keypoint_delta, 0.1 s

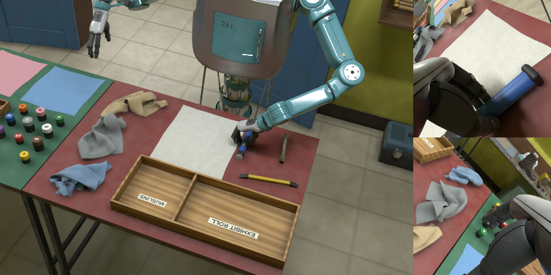R -337 1020 1488, 0 100 0, -29 0 -96, 96, tips 15 -12 123, 21 106 124, 4 106 125. L 220 1244 1234, 1 100 0, 95 0 -32, 22, tips 15 -29 125, 21 -65 126, 4 -65 126. Base. Camera 2025, 4 70 71, 100 -6 0

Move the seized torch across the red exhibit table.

R500500500 L500501500483500506517500494t502480492i500511496m500506497
